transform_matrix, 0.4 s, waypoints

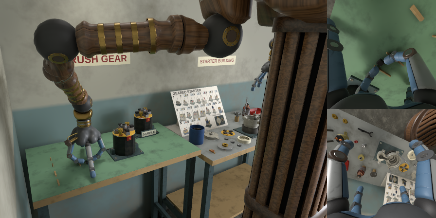R 390 -635 1060, 0 0 -100, 44 90 0, 195, tips 0 -110 179, 109 0 179, 0 109 179, -109 0 179. L 551 523 810, -1 0 -100, 16 99 0, 26, tips 0 23 163, 143 0 160, 0 -23 163, -146 0 157. Base. Camera -393 791 1373, 77 -56 -31, -58 -81 3
right matrix: -0.896 0.444 0.001 0.390 0.444 0.896 -0.001 -0.635 -0.001 0.000 -1.000 1.060; gripper: 0.195; thumb: 0.000 -0.110 0.179; index: 0.109 0.000 0.179; middle: 0.000 0.109 0.179; ring: -0.109 0.000 0.179
left matrix: -0.988 0.157 -0.006 0.551 0.157 0.988 -0.002 0.523 0.005 -0.003 -1.000 0.810; gripper: 0.026; thumb: 0.000 0.023 0.163; index: 0.143 0.000 0.160; middle: 0.000 -0.023 0.163; ring: -0.146 0.000 0.157
base: 0.000 0.000 0.000

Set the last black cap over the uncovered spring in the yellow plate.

right matrix: -0.896 0.444 0.001 0.390 0.444 0.896 0.001 -0.635 0.000 0.001 -1.000 1.060
left matrix: -0.988 0.156 -0.001 0.551 0.156 0.988 0.001 0.523 0.001 0.001 -1.000 0.811; gripper: 0.011; thumb: 0.000 0.014 0.163; index: 0.146 0.000 0.158; middle: 0.000 -0.015 0.163; ring: -0.146 0.000 0.158
